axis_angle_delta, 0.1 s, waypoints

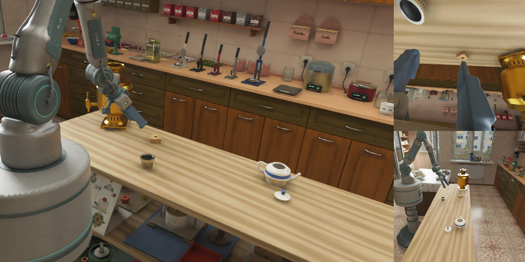R 520 5 168, 60 -15 -78, 37 92 11, 76. Base. Camera -547 -708 660, 86 34 -39, 40 -91 9

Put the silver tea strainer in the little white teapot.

position: -3.5 -7.6 -5.7; rotation: -0.14 0.19 -0.97 5.1
base: 0.0 0.0 0.0
